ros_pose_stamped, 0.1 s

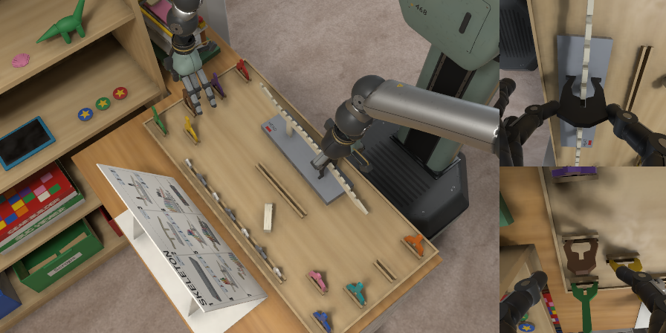R 636 -391 117, 17 2 -99, 0 100 2, 75, tips 0 -49 145, 23 103 129, 0 44 147, -23 103 129. L 484 38 138, 1 -17 -98, 100 -5 1, 48, tips 0 34 145, 23 -78 144, 0 -32 146, -23 -79 144. Base. Camera 971 438 1258, -25 -40 -88, -79 61 -5
right_pose: {position: {x: 0.6359, y: -0.3907, z: 0.1167}, orientation: {x: -0.001, y: 0.996, z: 0.010, w: 0.086}}
right_gripper: {position: 0.0754}
right_thumb: {thumb_x: 0.0000, thumb_y: -0.0488, thumb_z: 0.1451}
right_index: {index_x: 0.0230, index_y: 0.1025, index_z: 0.1288}
right_middle: {middle_x: 0.0000, middle_y: 0.0444, middle_z: 0.1467}
right_ring: {ring_x: -0.0230, ring_y: 0.1028, ring_z: 0.1290}
left_pose: {position: {x: 0.4838, y: 0.0378, z: 0.1383}, orientation: {x: 0.722, y: 0.687, z: -0.058, w: 0.065}}
left_gripper: {position: 0.0484}
left_thumb: {thumb_x: 0.0000, thumb_y: 0.0339, thumb_z: 0.1448}
left_index: {index_x: 0.0230, index_y: -0.0780, index_z: 0.1444}
left_middle: {middle_x: 0.0000, middle_y: -0.0322, middle_z: 0.1464}
left_ring: {ring_x: -0.0230, ring_y: -0.0790, ring_z: 0.1444}
base: {forward: 0.0000, left: 0.0000, turn_left: 0.000}

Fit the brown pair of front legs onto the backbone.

right_pose: {position: {x: 0.6355, y: -0.3905, z: 0.1120}, orientation: {x: 0.000, y: 0.996, z: 0.010, w: 0.086}}
right_gripper: {position: 0.0685}
right_thumb: {thumb_x: 0.0000, thumb_y: -0.0458, thumb_z: 0.1451}
right_index: {index_x: 0.0230, index_y: 0.1026, index_z: 0.1287}
right_middle: {middle_x: 0.0000, middle_y: 0.0394, middle_z: 0.1467}
right_ring: {ring_x: -0.0230, ring_y: 0.1029, ring_z: 0.1289}
left_pose: {position: {x: 0.4847, y: 0.0380, z: 0.1324}, orientation: {x: 0.722, y: 0.687, z: -0.058, w: 0.065}}
left_gripper: {position: 0.0337}
left_thumb: {thumb_x: 0.0000, thumb_y: 0.0199, thumb_z: 0.1417}
left_index: {index_x: 0.0230, index_y: -0.0777, index_z: 0.1445}
left_middle: {middle_x: 0.0000, middle_y: -0.0116, middle_z: 0.1414}
left_ring: {ring_x: -0.0230, ring_y: -0.0787, ring_z: 0.1445}
base: {forward: 0.0001, left: 0.0001, turn_left: 0.000}
